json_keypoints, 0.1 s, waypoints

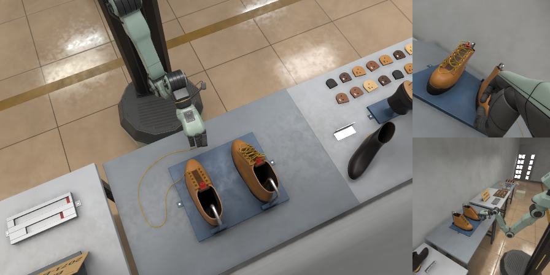R 622 171 107, 29 7 -95, 95 10 30, 2, tips 22 41 128, 24 71 131, 8 53 90, -14 48 80. Camera 1082 100 1236, -38 8 -92, 23 97 -2
{"arm": {"points": [587.1, 162.0, 221.4, 611.7, 169.4, 103.7, 632.5, 171.6, 110.2], "thumb": [21.7, 41.1, 128.5], "index": [24.0, 71.3, 130.9], "middle": [8.1, 52.7, 89.7], "ring": [-13.5, 48.3, 80.0]}}

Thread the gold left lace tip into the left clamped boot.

{"arm": {"points": [590.4, 145.8, 203.0, 604.7, 152.9, 83.6, 624.8, 154.9, 87.9], "thumb": [21.8, 41.1, 128.5], "index": [23.8, 71.3, 130.9], "middle": [8.1, 52.8, 89.9], "ring": [-13.5, 48.3, 80.1]}}
